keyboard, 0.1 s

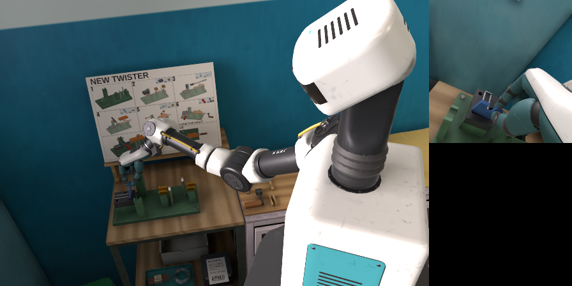R -336 793 891, -18 97 -18, -98 -19 -5, 0, tips 15 40 124, 16 55 125, 6 45 63, -10 43 56, -22 42 51. Base. Camera 911, -4 59 81, 100 7 0

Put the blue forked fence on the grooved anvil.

> d1 f1
